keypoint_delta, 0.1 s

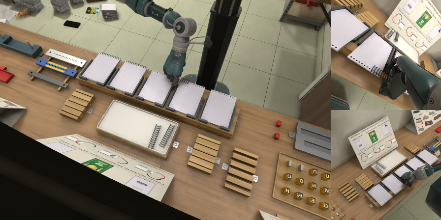R 57 753 578, 3 100 7, -38 8 -92, 13, tips 18 27 107, 18 65 108, 6 44 69, -10 41 61, -21 40 55. Base. Camera 817, 1 87 49, 100 -1 0

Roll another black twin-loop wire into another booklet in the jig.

R500500500502499504498500496t499498500i499503500m500500504r500500502l500500502 B500500500
